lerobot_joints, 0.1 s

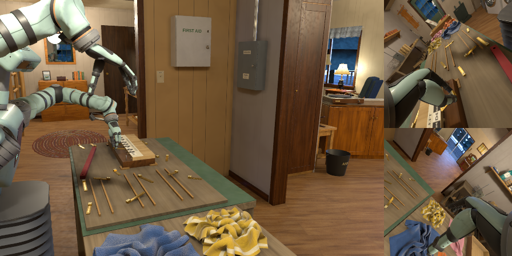R joints 51 136 -11 97 158 -95 40, 379 -412 421, 0 0 -100, 100 0 0, 81, tips 13 -10 103, 18 89 104, 3 90 105. L joints 88 84 -77 111 135 -58 -19, 478 209 99, -5 -1 -100, -33 95 0, 1, tips 13 -30 105, 13 -51 105, 5 -37 57. Torso joints 187. Base. Camera 258 -1178 506, 39 89 -23, 92 -40 1
{"right_j1.pos": 51.0, "right_j2.pos": 135.8, "right_j3.pos": -10.5, "right_j4.pos": 96.8, "right_j5.pos": 158.0, "right_j6.pos": -94.7, "right_j7.pos": 40.5, "right_grip.pos": 100, "right_thumb_x.pos": 12.6, "right_thumb_y.pos": -10.3, "right_thumb_z.pos": 103.3, "right_index_x.pos": 17.8, "right_index_y.pos": 89.0, "right_index_z.pos": 104.3, "right_middle_x.pos": 3.4, "right_middle_y.pos": 89.6, "right_middle_z.pos": 105.3, "left_j1.pos": 87.6, "left_j2.pos": 84.5, "left_j3.pos": -76.9, "left_j4.pos": 111.0, "left_j5.pos": 135.3, "left_j6.pos": -57.7, "left_j7.pos": -19.0, "left_grip.pos": 1, "left_thumb_x.pos": 12.6, "left_thumb_y.pos": -30.1, "left_thumb_z.pos": 105.0, "left_index_x.pos": 13.0, "left_index_y.pos": -50.9, "left_index_z.pos": 105.4, "left_middle_x.pos": 5.4, "left_middle_y.pos": -36.9, "left_middle_z.pos": 56.9, "t1.pos": 187.0, "forward.pos": 0.0, "left.pos": 0.0, "turn_left.pos": 0.0}

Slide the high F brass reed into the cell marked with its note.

{"right_j1.pos": 51.1, "right_j2.pos": 135.9, "right_j3.pos": -10.4, "right_j4.pos": 96.6, "right_j5.pos": 158.3, "right_j6.pos": -94.9, "right_j7.pos": 40.5, "right_grip.pos": 100, "right_thumb_x.pos": 12.6, "right_thumb_y.pos": -10.3, "right_thumb_z.pos": 103.3, "right_index_x.pos": 17.8, "right_index_y.pos": 89.0, "right_index_z.pos": 104.3, "right_middle_x.pos": 3.4, "right_middle_y.pos": 89.6, "right_middle_z.pos": 105.3, "left_j1.pos": 87.0, "left_j2.pos": 77.1, "left_j3.pos": -76.8, "left_j4.pos": 107.2, "left_j5.pos": 140.6, "left_j6.pos": -63.0, "left_j7.pos": -28.9, "left_grip.pos": 0, "left_thumb_x.pos": 13.5, "left_thumb_y.pos": -35.8, "left_thumb_z.pos": 103.7, "left_index_x.pos": 14.2, "left_index_y.pos": -45.3, "left_index_z.pos": 103.5, "left_middle_x.pos": 5.4, "left_middle_y.pos": -36.9, "left_middle_z.pos": 56.7, "t1.pos": 186.0, "forward.pos": 0.0, "left.pos": 0.2, "turn_left.pos": 0.0}
